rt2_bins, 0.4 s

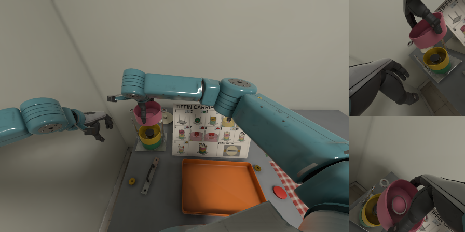R 556 -6 274, 2 0 -100, 96 -29 2, 96, tips 16 -22 117, 22 113 120, 4 111 124. L 499 178 243, 0 0 -100, -95 31 0, 51, tips 15 -14 124, 21 -79 125, 4 -80 126. Base. Head -15 44. Camera 133 -21 631, 69 -19 -70, -26 -97 0

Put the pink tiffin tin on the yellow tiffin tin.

0 138 137 104 128 128 128 0 128 128 128 128 128 128 128 128 128 128 128 128 128 128 128 119 128 128 128 128 128 128 128 128 128 128 128 128 128 128
